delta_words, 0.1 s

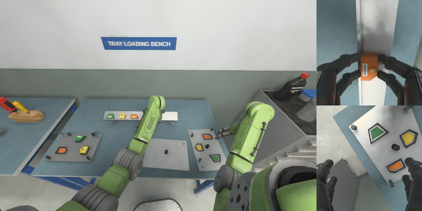R 416 608 312, 0 100 0, -88 0 47, 126, tips 18 -74 147, 18 74 147, -18 74 147, -18 -74 147. L -6 654 530, 1 92 39, 2 -39 92, 29, tips 18 23 146, 18 -22 146, -18 -22 146, -18 23 146. Base. Camera 746, 0 71 70, 100 0 0

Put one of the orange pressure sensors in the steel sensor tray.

R right 0m500500500r500500500 L right 1 up 3 close 14t500487495i500518494m500518494r500482494 B500500500
